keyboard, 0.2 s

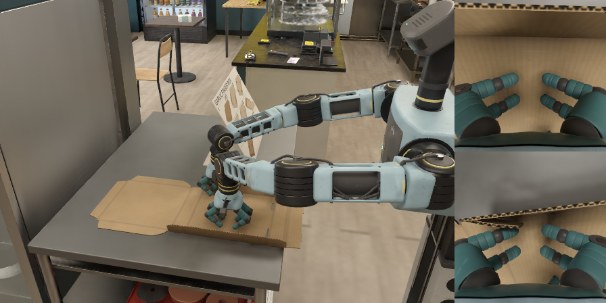R -31 768 1089, -4 100 1, 94 4 -33, 28, tips 19 -22 109, 19 22 109, -19 22 109, -19 -22 109. L 3 775 942, 0 100 0, -98 0 20, 29, tips 19 22 109, 19 -23 109, -19 -23 109, -19 23 109. Base. Camera 771, 0 48 88, 100 0 0

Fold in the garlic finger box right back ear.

R> x1 L> z4
